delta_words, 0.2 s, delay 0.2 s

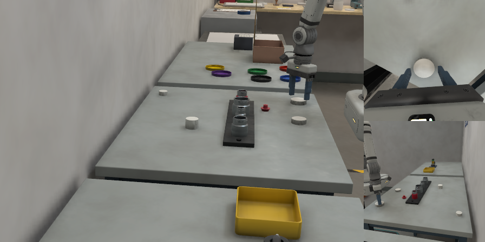R 454 503 1962, -1 100 0, -53 0 85, 70. Base. Camera 539, 1 30 95, 100 -2 0

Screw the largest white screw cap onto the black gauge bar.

R down 20 near 1 tipaway 0 B500500500
